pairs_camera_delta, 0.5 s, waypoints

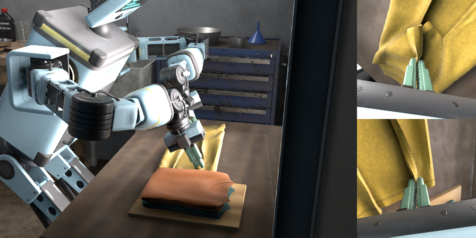R 61 134 1300, 44 87 23, 88 -38 -29, 4. L 58 29 1580, 37 84 40, -91 40 1, 4. Base. Camera 575, 1 -95 -32

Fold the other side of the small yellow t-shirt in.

R: position x=-1 y=+2 z=+1 rotation rx=+0.0 ry=+0.1 rz=-0.3 grip=+1 | L: position x=-3 y=+5 z=+2 rotation rx=+0.6 ry=-0.8 rz=-1.1 grip=+1 | base forward=-1 left=+0 turn_left=+0.0
